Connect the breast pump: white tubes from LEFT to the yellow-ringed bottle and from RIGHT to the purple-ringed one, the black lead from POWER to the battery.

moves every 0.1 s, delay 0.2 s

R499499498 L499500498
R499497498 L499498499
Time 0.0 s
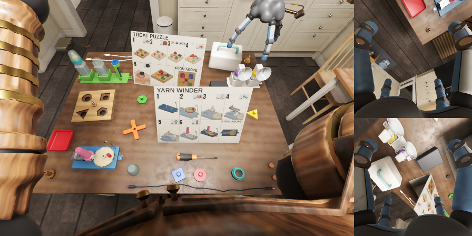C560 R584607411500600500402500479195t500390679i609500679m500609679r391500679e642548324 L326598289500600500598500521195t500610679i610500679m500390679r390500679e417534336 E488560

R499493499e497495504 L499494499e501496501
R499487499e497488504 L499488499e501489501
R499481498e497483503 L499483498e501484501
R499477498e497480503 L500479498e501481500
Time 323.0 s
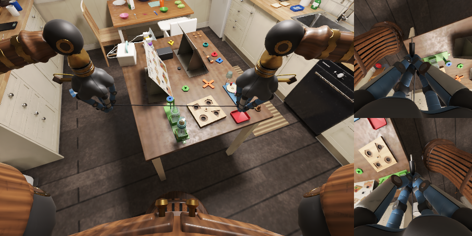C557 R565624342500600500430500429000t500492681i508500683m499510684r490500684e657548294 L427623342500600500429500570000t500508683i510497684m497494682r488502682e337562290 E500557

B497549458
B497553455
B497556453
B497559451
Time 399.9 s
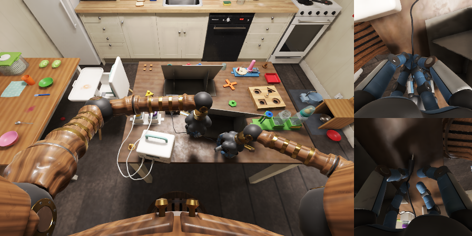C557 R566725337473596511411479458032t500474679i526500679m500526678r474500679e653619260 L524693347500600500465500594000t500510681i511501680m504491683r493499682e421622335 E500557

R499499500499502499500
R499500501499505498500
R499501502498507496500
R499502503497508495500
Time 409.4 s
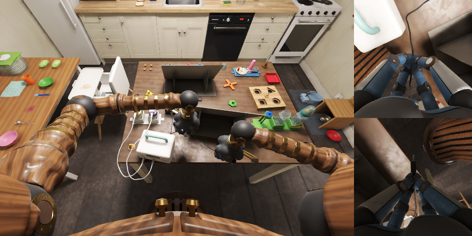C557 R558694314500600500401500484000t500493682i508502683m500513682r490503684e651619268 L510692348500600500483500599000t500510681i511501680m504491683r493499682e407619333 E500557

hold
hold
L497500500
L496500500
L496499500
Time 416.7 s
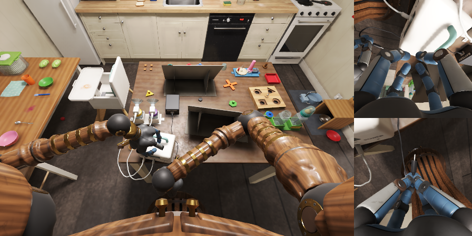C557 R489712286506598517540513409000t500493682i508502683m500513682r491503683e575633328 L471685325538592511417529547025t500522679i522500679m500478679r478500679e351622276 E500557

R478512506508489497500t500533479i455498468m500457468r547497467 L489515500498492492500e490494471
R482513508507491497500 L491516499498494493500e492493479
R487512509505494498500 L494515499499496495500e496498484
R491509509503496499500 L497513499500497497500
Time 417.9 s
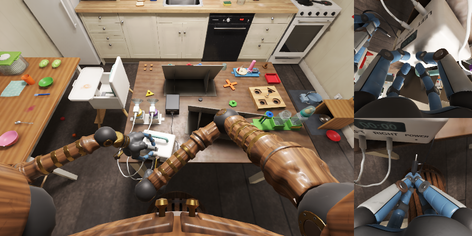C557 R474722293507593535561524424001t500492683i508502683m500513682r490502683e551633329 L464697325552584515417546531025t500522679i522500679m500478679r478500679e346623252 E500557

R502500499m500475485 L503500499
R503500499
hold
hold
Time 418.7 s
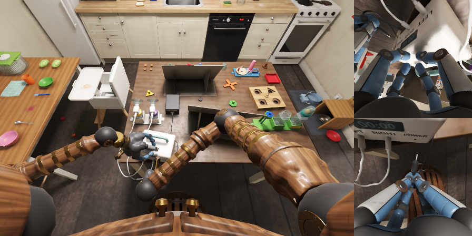C557 R475722293507593535561524424001t500492683i508502683m500513682r491502683e551633329 L464697325552584515417546531025t500522679i522500679m500478679r478500679e346623252 E500557

L501506499
L501506498
L502506498
L503506497t500505502
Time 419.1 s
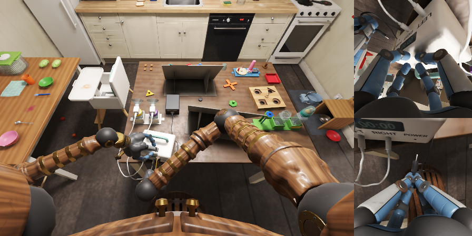C557 R475722293507593535561524424001t500492683i508502683m500513682r491502683e551633329 L464699326552584516417546532021t500519677i522500679m500478679r478500679e346624252 E500557

Lt500507503
Lt500508504
Lt500509505i501502501
Lt500511506
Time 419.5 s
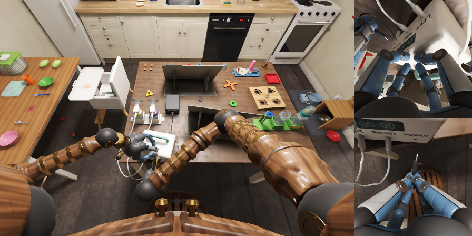C557 R475722293507593535561524424001t500492683i508502683m500513682r491502683e551633329 L464700326552584516417546532019t500517676i521499678m500478679r478500679e347624252 E500557

L503505497t500512506i502502502
L503507497
L503508497t500513507
Lt500514507i503502502
Lt500516508
Lt500517508i504503502
Lt500518508
Lt500519509
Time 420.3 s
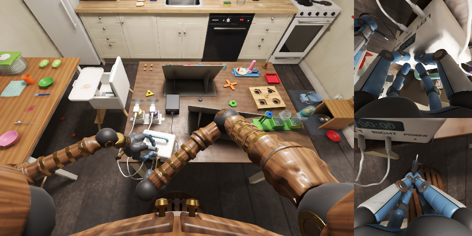C557 R475722293507593535561524424001t500492683i508502683m500513682r491502683e551633329 L464700326552584516417546532019t500517676i521499678m500478679r478500679e346624252 E500557

Lt500520509i505503502
Lt500521509
Lt500522509i505503502
Lt500523509
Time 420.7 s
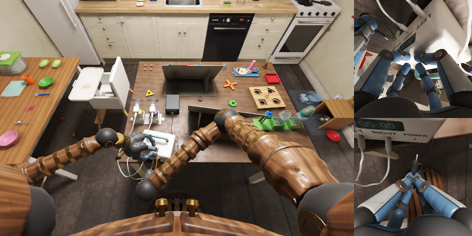C557 R475722293507593535561524424001t500492683i508502683m500513682r491502683e551633330 L464700326552584516417545532020t500518677i521500679m500478679r478500679e346624252 E500557

Lt500524509
Li506503502
Lt500524509
Li506502502
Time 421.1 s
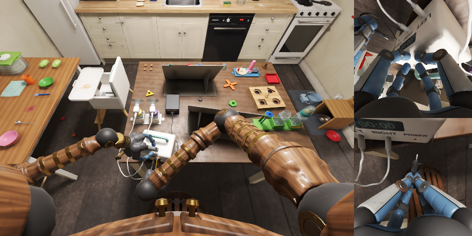C557 R475722293507593535561524424001t500492683i508502683m500513682r491502683e551633330 L464700326552584516417545532021t500519677i521500679m500478679r478500679e346624252 E500557

Lt500524509
hold
R502500503499499499500 Lt500525509i506501502
R503501506497497499500
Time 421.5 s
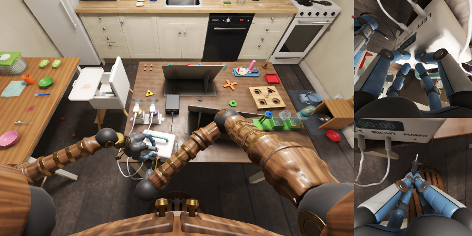C557 R475722293507593535561524424001t500492683i508502683m500513682r491502683e551633330 L464700326552584516417546532021t500519677i522501679m500478679r478500679e346624252 E500557

R504502510495494499500t500521489i473498485m500474484r529498484 L502510498t500525510
R505503513494493499500t500520489i475498486m500475485r527498485 Li505500503
R504503512495494500500t500521489i473498485m500474484r529498484 L502509498
R503502508496496500500t500524487i469498482m500470481r533498481 Li505500503
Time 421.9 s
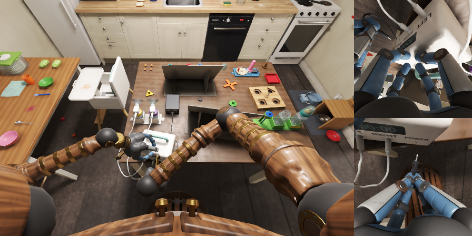C557 R476723296506595531565520427001t500492683i508502683m500513682r491502683e553630332 L464700326552584516417546532022t500519677i522501678m500478679r478500679e346624252 E500557

R502500504t500520490i475498486m500475485r527498486
hold
Rt500522488i471498484m500472482r531498483 L502509498i505499502
Rt500520490i475498487m500475485r527498486 Lt500526509
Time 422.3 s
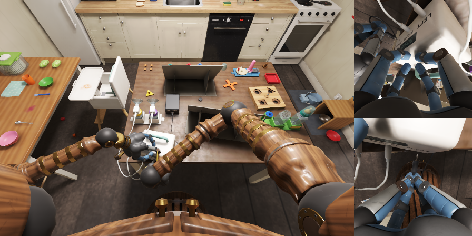C557 R477724299505596526570516430001t500492683i508502683m500513682r491502683e557627335 L464699326552584516417546532021t500519677i522501679m500478679r478500679e346624252 E500557

Rt500523488i471498483m500472482r531498482
Rt500525486i467498480m500468479r535498479 Li505499502
R501500500499499499500t500528484i463498477m500465476r538497476 Lm501499500
Rt500531481i459498473m500461472r542498472 L502509498
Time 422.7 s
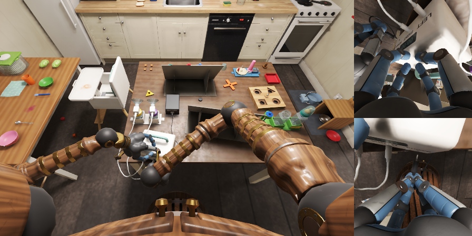C557 R477724299505596526569516430001t500492683i508502683m500513682r491503683e557627335 L464699326552584516417546532022t500520677i523501679m500478679r478500679e346624252 E500557

Rt500533480i456498470m500458469r545498469 Lt500526510
R500500500t500534478i455498468m500457467r546498467 Li504499502
Lm501497501
hold
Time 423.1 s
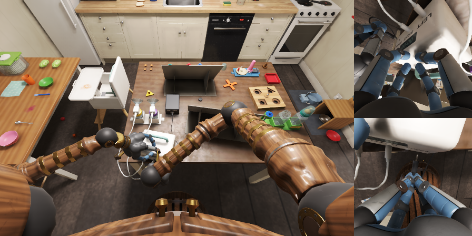C557 R477724300505596526570515430001t500492683i508502683m500513682r492503683e557626335 L464699326552584516417546532021t500520677i523500679m500479678r478500679e346624252 E500557

hold
R501500500499500499500
Lm501497501
R501500500499500500500 Li503500502
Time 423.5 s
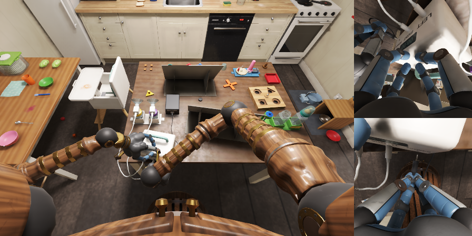C557 R477724300505596527570516430001t500492683i508502683m501513682r493503682e557626335 L464699326552584516417546532022t500520677i523500679m500478679r478500679e346624252 E500557

R501500499499499502500
R502500499500499505500
R502500500500499508500t500532480i458498471m499460470r542497471 Li502499501m500501500
R503500500500499508500t500526486i466498480m499468479r533497480
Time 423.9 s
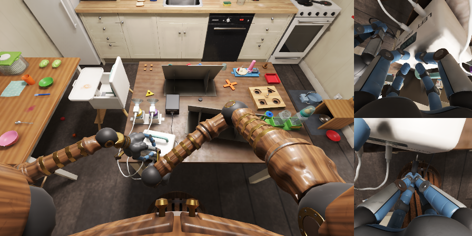C557 R477724300503596526570517430001t500492683i508502683m501513682r493503682e558626335 L464699326552584516417546532024t500520677i523500680m501476679r478500679e346624252 E500557

R502500500501499506500t500520489i475498486m499475485r525497486
R501500499501500504500 Lm499501500
Rt500520489 Li502500500
R501500499t500521489
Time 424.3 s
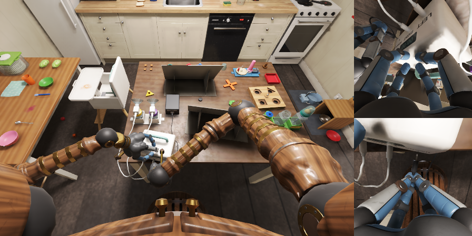C557 R477724300493596527568525431002t500492683i508502683m501513682r492502683e564626335 L464699326552584516417546532023t500520677i523499680m501477679r478500679e346624252 E500557

Ri473499485m499474484r526498485 Li501501500
Rt500522489r527498485
Rt500523488i472499484m499473483r528498484 Li500501500
Ri471499483m499472482r529498483
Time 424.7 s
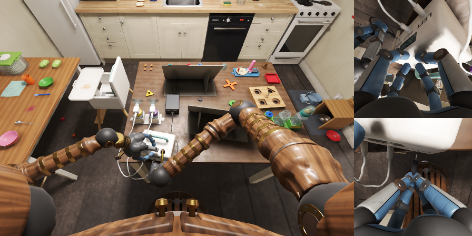C557 R477724300491596527568526431002t500491683i508501683m501513682r492502683e566626335 L464699326552584516417546532023t500520677i524499679m500478679r478500679e346624252 E500557

Ri470498483 Li499501500
Rt500523488r530498483
Rt500520489i475498486m499475485r525498486 Li499501500
Ri474498486r526498486 Li499501500
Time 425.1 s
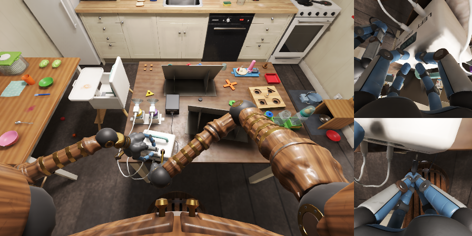C557 R477724300491596527568526431002t500492683i508502683m501513682r492502683e566626335 L464699326552584516417546532023t500520677i524499679m500478679r478500679e346624252 E500557

hold
Rt500521489
Rt500522489i472498485m499473484r527498485
R502499500i472499484m499473483r528498484
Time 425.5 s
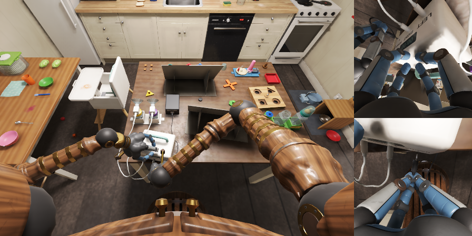C557 R477724300491596527568526431002t500491683i508502683m501513682r492502683e566626335 L464699326552584516417546532023t500520677i523500679m500478679r478500679e346624252 E500557

R502499501t500523487i471498483m499472482r529498483 Lt500525510
R502499502i470498483
R502499502
R501500502
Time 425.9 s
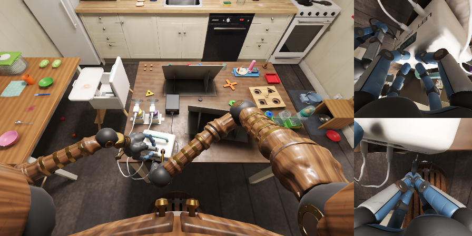C557 R477724300491596527568526431002t500491683i508502683m501513682r492502683e566625335 L464699326552584516417546532023t500520677i522500679m500478679r478500679e346624252 E500557

R501500503
R502500503
R502500503
Rt500521489i475499486m499475485r525498486
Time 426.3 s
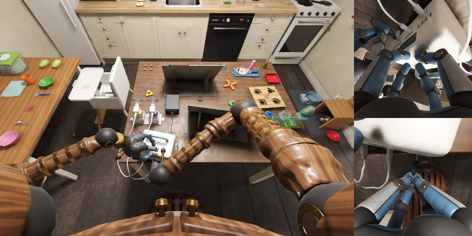C557 R477724301491596527568526431002t500491683i508502683m501513682r492502682e566625336 L464699326552584516417546532022t500520678i522500679m500478679r478500679e346624252 E500557

Rt500522489i473499485m499473484r527498485 Lt500526509
Rt500524487i469499482m499470481r531498482
Rt500527484i465498478m499466477r535498478
R502499501t500531481i459498473m499461472r541498473 Li500499499
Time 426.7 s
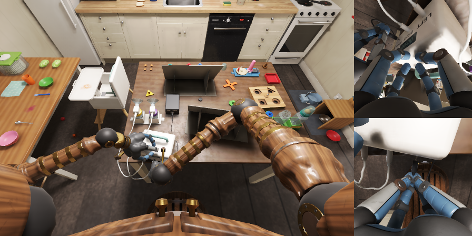C557 R477724302491596527568526431002t500491683i508502683m501513682r492502683e567624336 L464699326552584516417546532022t500520678i522501679m500478679r478500679e346624252 E500557

R502499504t500534479i456498469m500458469r544498469
R502500506t500534478i455498467m500457467r546498467
R502500506
R503499507i455498468
